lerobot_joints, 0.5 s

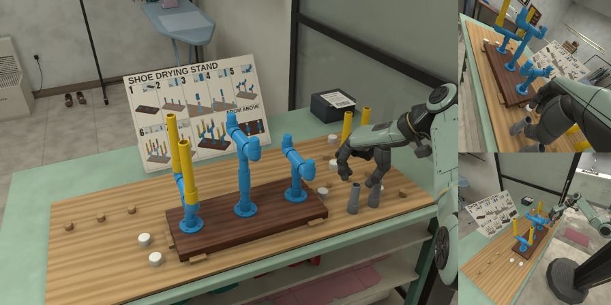R joints 45 -6 111 40 -88 -67, 436 -154 123, 10 4 -99, 89 45 10, 35, tips 20 29 148, 31 84 150, 8 83 150, -13 48 79. Torso joints 825. Base. Camera -80 436 695, 75 -37 -55, -47 -88 -6
{"j1.pos": 45.4, "j2.pos": -6.4, "j3.pos": 110.6, "j4.pos": 40.4, "j5.pos": -88.5, "j6.pos": -67.5, "grip.pos": 31, "thumb_x.pos": 19.6, "thumb_y.pos": 29.0, "thumb_z.pos": 148.4, "index_x.pos": 30.9, "index_y.pos": 83.7, "index_z.pos": 150.1, "middle_x.pos": 7.6, "middle_y.pos": 83.5, "middle_z.pos": 149.8, "ring_x.pos": -13.5, "ring_y.pos": 48.5, "ring_z.pos": 79.2, "t1.pos": 825.0, "forward.pos": 0.0, "left.pos": 0.0, "turn_left.pos": 0.0}

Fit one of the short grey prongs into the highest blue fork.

{"j1.pos": 45.2, "j2.pos": -6.6, "j3.pos": 106.7, "j4.pos": 40.4, "j5.pos": -85.2, "j6.pos": -70.1, "grip.pos": 16, "thumb_x.pos": 19.6, "thumb_y.pos": 38.4, "thumb_z.pos": 148.4, "index_x.pos": 30.9, "index_y.pos": 72.9, "index_z.pos": 150.1, "middle_x.pos": 7.8, "middle_y.pos": 72.9, "middle_z.pos": 149.8, "ring_x.pos": -13.5, "ring_y.pos": 48.5, "ring_z.pos": 79.4, "t1.pos": 825.0, "forward.pos": 0.0, "left.pos": 0.0, "turn_left.pos": 0.0}
